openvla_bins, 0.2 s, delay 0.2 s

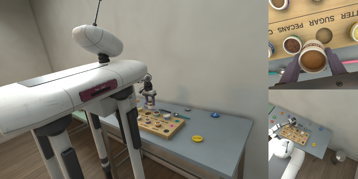R 135 115 1263, 17 94 30, -72 -9 69, 51. Base. Camera 649, -16 -94 -31

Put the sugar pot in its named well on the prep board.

127 141 134 128 128 128 93 128 128 128
